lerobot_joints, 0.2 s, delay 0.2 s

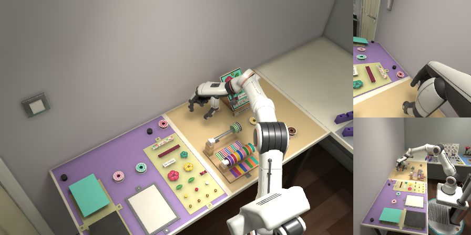R joints 25 35 78 34 78 -108, 724 -96 897, 3 30 -95, 76 62 22, 33, tips 21 29 176, 21 104 178, 9 61 105, -14 57 94, -30 55 85. Torso joints 384. Base. Camera -205 461 2147, 58 -27 -77, -43 -90 0
{"j1.pos": 25.4, "j2.pos": 35.2, "j3.pos": 78.2, "j4.pos": 33.9, "j5.pos": 77.7, "j6.pos": -107.7, "grip.pos": 24, "thumb_x.pos": 21.3, "thumb_y.pos": 28.8, "thumb_z.pos": 176.5, "index_x.pos": 21.4, "index_y.pos": 104.1, "index_z.pos": 178.5, "middle_x.pos": 8.7, "middle_y.pos": 61.3, "middle_z.pos": 104.9, "ring_x.pos": -13.9, "ring_y.pos": 56.8, "ring_z.pos": 93.5, "little_x.pos": -30.2, "little_y.pos": 55.1, "little_z.pos": 84.6, "t1.pos": 383.7, "forward.pos": 0.0, "left.pos": 0.0, "turn_left.pos": 0.0}

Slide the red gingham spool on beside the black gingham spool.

{"j1.pos": 13.8, "j2.pos": 29.3, "j3.pos": 86.9, "j4.pos": 39.4, "j5.pos": 56.5, "j6.pos": -110.8, "grip.pos": 24, "thumb_x.pos": 21.3, "thumb_y.pos": 28.9, "thumb_z.pos": 176.5, "index_x.pos": 21.2, "index_y.pos": 104.5, "index_z.pos": 178.4, "middle_x.pos": 8.3, "middle_y.pos": 61.7, "middle_z.pos": 104.9, "ring_x.pos": -14.0, "ring_y.pos": 56.8, "ring_z.pos": 92.7, "little_x.pos": -30.6, "little_y.pos": 55.8, "little_z.pos": 84.0, "t1.pos": 383.7, "forward.pos": 0.0, "left.pos": -0.1, "turn_left.pos": 0.0}
